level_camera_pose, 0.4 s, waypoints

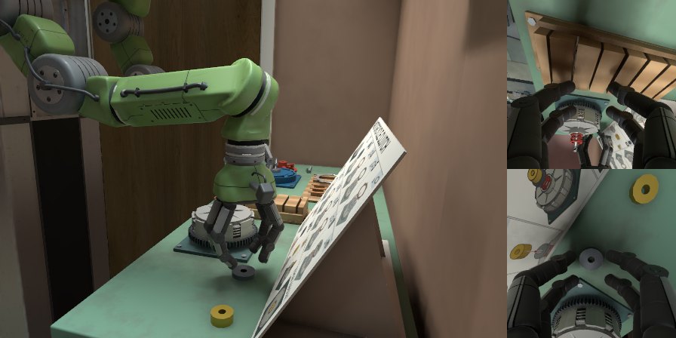R -9 261 531, 0 100 0, -92 1 -40, 36, tips 19 -26 147, 18 26 147, -18 26 147, -18 -26 147. L -7 223 833, -3 90 -44, 100 0 -7, 41, tips 19 28 147, 18 -29 146, -18 -28 146, -18 28 146. Base. Camera 306, 1 23 97, 100 -2 0
R498565383500600500408501460036t500500500i500500500m500500500r500500500 L498556458497590456600500493041t500500500i500500500m500500500r500500500 B500500500

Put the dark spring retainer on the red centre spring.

R498572383500600500408500460035 Lt500501500i500501500m500499501
